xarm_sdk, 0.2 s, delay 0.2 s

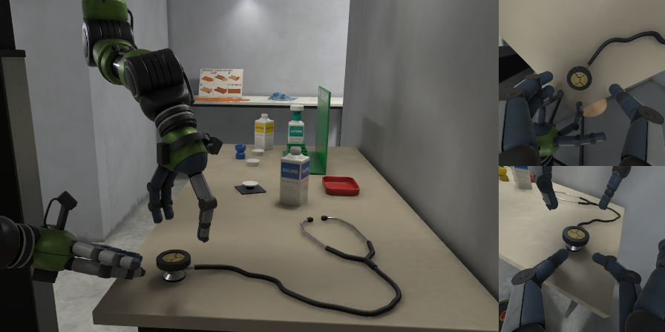R 381 -89 43, 74 61 -30, 68 -68 29, 75, tips 0 -29 145, 12 103 128, -12 23 147. L 431 -27 94, -3 0 -100, 94 -34 -3, 84, tips 0 51 146, 12 -50 147, -12 -50 147. Base. Camera 764 -541 344, -38 89 -25, 92 39 1
right.set_servo_cartesian([381.1, -89.0, 43.2, 135.6, -65.4, 86.6])
right.set_gripper_position(504)
right.move_thumb(0.0, -28.9, 145.2)
right.move_index(11.5, 102.9, 128.3)
right.move_middle(-11.5, 22.8, 147.0)
left.set_servo_cartesian([431.4, -27.1, 94.2, -178.2, 0.8, 70.2])
left.set_gripper_position(563)
left.move_thumb(0.0, 50.5, 145.7)
left.move_index(11.5, -50.1, 147.0)
left.move_middle(-11.5, -50.1, 147.0)
base.move(0.0, 0.0, 0.0)

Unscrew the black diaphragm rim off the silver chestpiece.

right.set_servo_cartesian([372.0, -79.7, 43.3, 131.5, -67.9, 88.8])
right.set_gripper_position(506)
right.move_thumb(0.0, -29.4, 145.9)
right.move_index(11.5, 102.7, 128.5)
right.move_middle(-11.5, 22.5, 147.0)
left.set_servo_cartesian([420.1, -39.5, 94.4, -179.9, 0.1, 60.1])
left.set_gripper_position(567)
left.move_thumb(0.0, 50.8, 145.8)
left.move_index(11.5, -50.4, 147.0)
left.move_middle(-11.5, -50.4, 147.0)
base.move(0.2, 0.1, 0.0)
